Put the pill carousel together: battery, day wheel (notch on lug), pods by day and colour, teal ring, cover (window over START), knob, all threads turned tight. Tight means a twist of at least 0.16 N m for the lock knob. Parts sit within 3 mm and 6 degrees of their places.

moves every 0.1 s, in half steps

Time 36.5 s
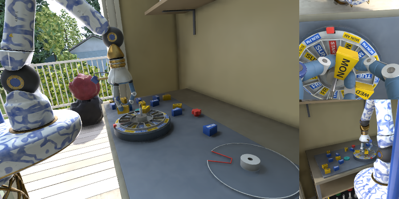C517 R471550414502600497526502597023t500471647i514508645m489507646e409433410

R500526500500502500500
R502528500
R500526500
R500520500
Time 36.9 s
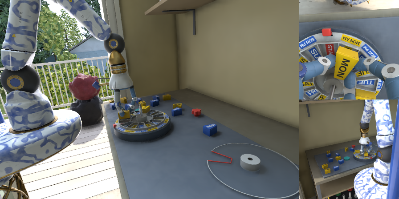C517 R472555414501600497526502596023t500471647i514508645m489507646e414434411

R500514500
R500510500
R500506500
hold
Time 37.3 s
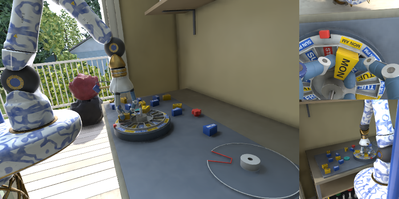C517 R472559414502600497526502596023t500471647i514508645m489507646e416435412

R500500500
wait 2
Rt500487499i507504499m493504499
Ri506504499
Rt500486499i506504499m494504499
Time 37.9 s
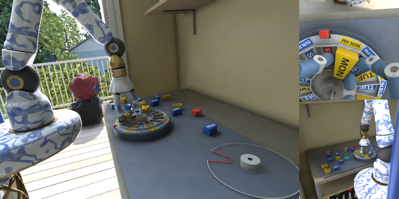C517 R472559414502600497526502596030t500465646i517509644m487508645e416435412

Rt500497500i505503501m497502501
Rt500504501i502501502m499500502
Rt500507501m500499502
hold
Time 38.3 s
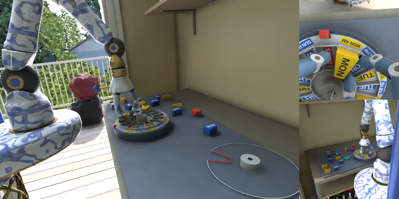C517 R472559414502600497526502596040t500462646i522513646m482511646e416435412

Rm501499500
Rt500501500
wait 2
R500478500
R499456504
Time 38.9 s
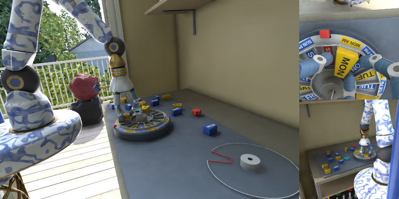C517 R472557414502600497526502596038t500464647i522513646m483510647e414435412

R492460517500496500500
R486476534500490502500
R475490564502484502500
R465498592502478500500
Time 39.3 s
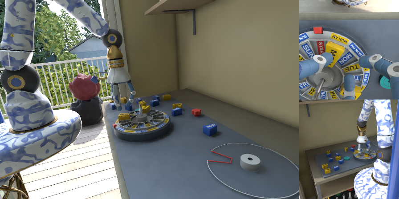C517 R468551422501600498519502598038t500464647i522513646m483510647e408433412

R457504607502474500500
R456508611502474502500
R456516611502472502500
R456522613502472500500
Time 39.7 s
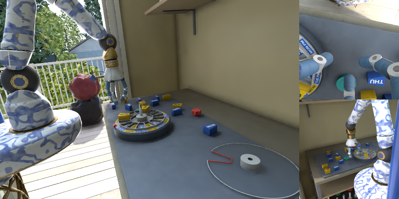C517 R458553446501600498499502600038t500464647i522513646m483510647e407433417

R455526615504472501500
R455528615503472503500
R458528612502474502500
R461524602502476500500e512522556
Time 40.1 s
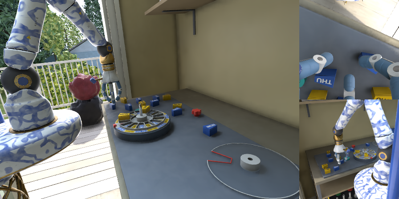C517 R448559471500600498478502598038t500464647i522513646m483510647e411437429

R471516575504482501500e505516542
R481508547504488501500
R493504523
hold
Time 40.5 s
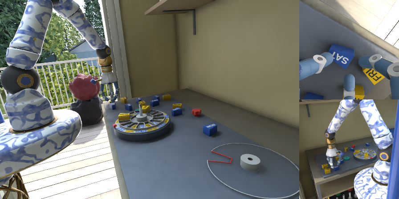C517 R443561483500600500469500595038t500464647i522513646m483510647e411439435

hold
hold
hold
Rt500489500i496498500m499501500
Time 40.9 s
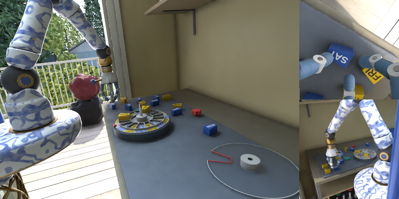C517 R443561483500600500469500595038t500464647i522513646m483510647e412439435

Rt500484500
Rt500486500
Rm499500500
hold
hold
